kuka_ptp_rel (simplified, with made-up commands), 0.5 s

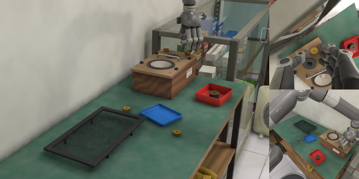R joints 24 55 -34 76 13 71 148, 526 -457 168, -2 3 -100, -63 78 4, 34, tips 0 -30 176, 30 28 178, 0 28 178, -30 27 178. Torso joints 842. Base. Camera 378 1218 683, 22 -88 -41, -97 -24 -1

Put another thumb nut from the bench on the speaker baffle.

PTP_REL {A1 -5.34, A2 -8.76, A3 7.39, A4 5.61, A5 -10.35, A6 -1.94, A7 -28.02}
GRIP(34.6)
